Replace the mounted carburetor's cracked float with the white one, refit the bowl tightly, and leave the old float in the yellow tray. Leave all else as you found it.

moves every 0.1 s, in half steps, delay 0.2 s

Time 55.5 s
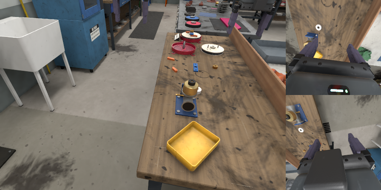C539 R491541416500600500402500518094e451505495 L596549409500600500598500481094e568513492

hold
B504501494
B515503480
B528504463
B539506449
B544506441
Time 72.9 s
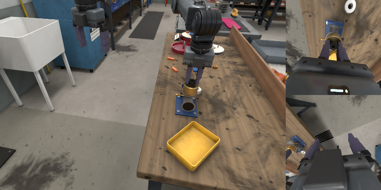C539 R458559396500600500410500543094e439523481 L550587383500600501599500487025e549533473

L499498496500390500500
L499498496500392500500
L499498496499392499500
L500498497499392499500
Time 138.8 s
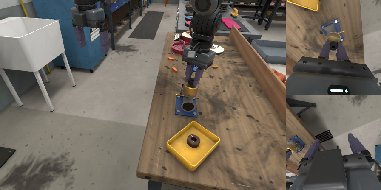C539 R457559395500600500410500543094e439523481 L549587382499600500435500576025e494477409

L507500502500602497500e500500500
L507500502500602497500e500502500
L507500502500602497500e500506503
L508500500499602499500e500500500
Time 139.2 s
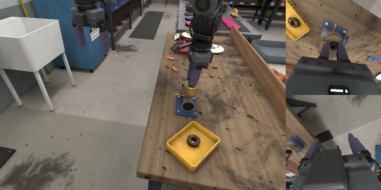C539 R457559395500600500410500543094e439523481 L549587383499600500518500598025e494477409

L507500499499602499500e501498499
L507500499499602499500e500500500
L507500499499602499500e500506503
L506500497499602499500e500504503
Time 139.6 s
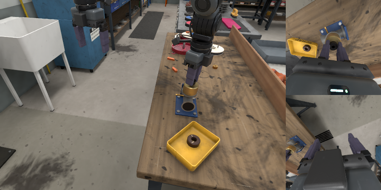C539 R457559395500600500410500543094e439523481 L549587383500600501576500565025e494477409

L506500497499602499500
L506500497499594499500e497520514
L503500497499558499500
L503500497
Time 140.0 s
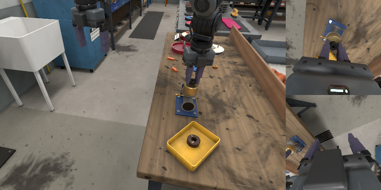C539 R457559395500600500410500543094e439523481 L550587383500600501599500485025e493480412

hold
L503500497500500500500
hold
hold
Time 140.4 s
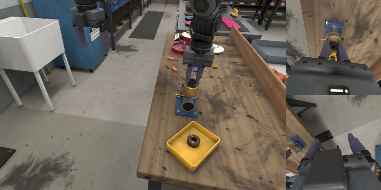C539 R457559395500600500410500543094e439523481 L550587383500600501597500476025e493480412

L503500497497500500511
hold
hold
L503500497500498500500
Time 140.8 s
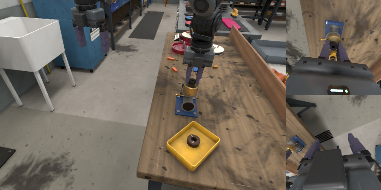C539 R457559395500600500410500543094e439523481 L550587383500600500597500476025e493480412

L500502500500490500500
L500500500500454500500
L500500500500414500500e506474480
L499500499500394500500
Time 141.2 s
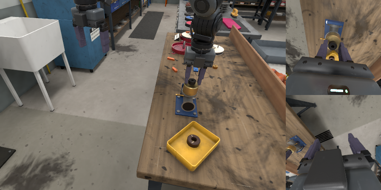C539 R457559395500600500410500543094e439523481 L550587383500600500600500491036e493479411

L499500499500392500500
L500500500500392500500e512466475
L500500500500392500500
L501498499500392500500
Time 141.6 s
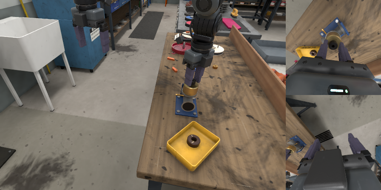C539 R457559395500600500410500543094e439523481 L550587382500600500581500558036e495474407

L500500500500392500500e520466475
L499500499500392500500
L499498499500392500500e523464475
L500500500499392499500
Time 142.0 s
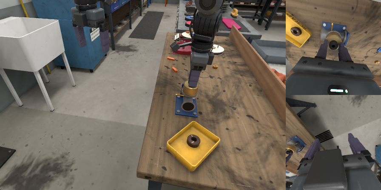C539 R457559395500600500410500543094e439523481 L550587382500600500501500600036e500465400

L500500500500392500500e512484489
L500500500500392500500e500500500
L500500500500392500500e501498499
L500500500500392500500e503496497
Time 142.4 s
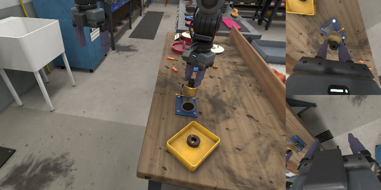C539 R457559395500600500410500543094e439523481 L550587382500600500427500568036e503461398

L500500500500392500500e499502501
L500500500500392500500e497504503
L500500500500392500500e499502501
L500500500499392499500e500498500
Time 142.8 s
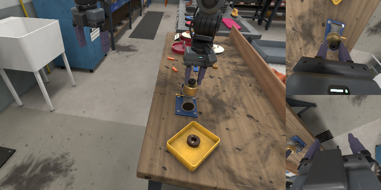C539 R457559395500600500410500543094e439523481 L550587382500600500400500492036e503461397

L500500500499390499500e497502503
L500500500500392500500e501498499
L500500500500392500500e503496497
L500500500500392500500e500500500
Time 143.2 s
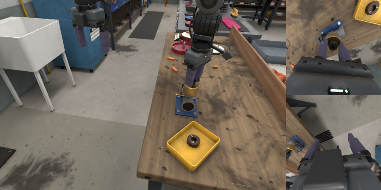C539 R457559395500600500410500543094e439523481 L550587382500600500439500421036e503461397

L499500501500392500500e497504503
L500500500500390500500e501498499
L500500500500398500500
L500500500500438500500
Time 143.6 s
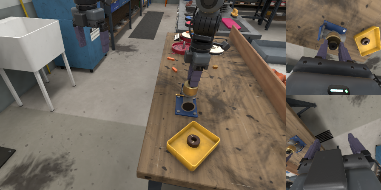C539 R457559395500600500410500543094e439523481 L550587382500600500518500402036e503461397

L501500499500480500500
L500500500
L500500500500500500500
hold
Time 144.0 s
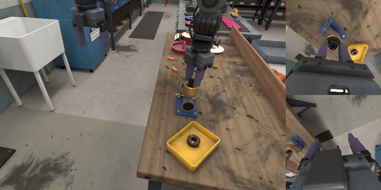C539 R457559395500600500410500543094e439523481 L550587382500600500544500410036e505459396

L500500500500500500463
hold
hold
hold
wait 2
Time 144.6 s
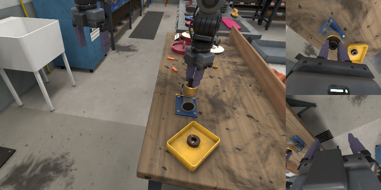C539 R457559395500600500410500543094e439523481 L550587383500600501545501410026e505459396

L503500497499508499500
L503500497499546499500
L503500497500586500500
L503500497500604500500
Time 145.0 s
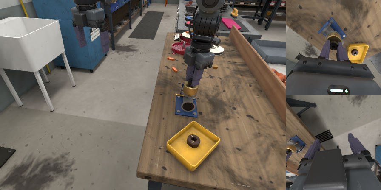C539 R457559395500600500410500543094e439523481 L550587383500600501542500409025e505459396

L503500497500608500500
L503500497500608500500
L503500497500608500500
L503500497500608500500
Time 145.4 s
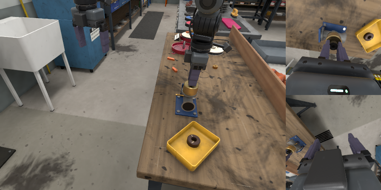C539 R457559395500600500410500543094e439523481 L550587382500600501462501407025e498467402

L503500497500608500500
L503500497500608500500
L503500497500608500500
L503500497500608500500e497518511
